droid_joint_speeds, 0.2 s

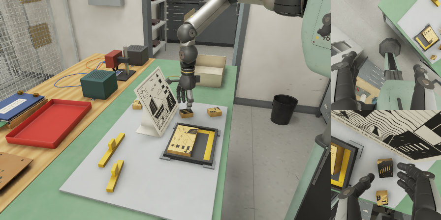R joints 87 99 -118 116 -61 -13 -158, 280 -509 75, 0 1 -100, -15 -99 -1, 53, tips 0 -36 145, 23 34 146, 0 34 147, -23 34 146. L joints 155 36 -101 130 -75 58 -83, 312 126 522, 0 0 -100, 0 -100 0, 126, tips 0 76 145, 23 -74 147, 0 -74 147, -23 -74 147. Torso joints 904. Base. Camera 728 335 611, -32 -79 -52, -92 38 -1

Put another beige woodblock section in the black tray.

[-0.13, -0.10, -0.13, -0.06, 0.26, -0.07, -0.02, 0.58, 0.000, 0.000, 0.000, 0.000, 0.000, 0.000, 0.000, 0.000, 0.000, 0.000, 0.000, 0.000, 0.00, -0.01, 0.00, -0.01, 0.00, 0.00, 0.00, 0.00, 0.000, 0.000, 0.000, 0.000, 0.000, 0.000, 0.000, 0.000, 0.000, 0.000, 0.000, 0.000, 0.000, 0.000, 0.000, 0.00]
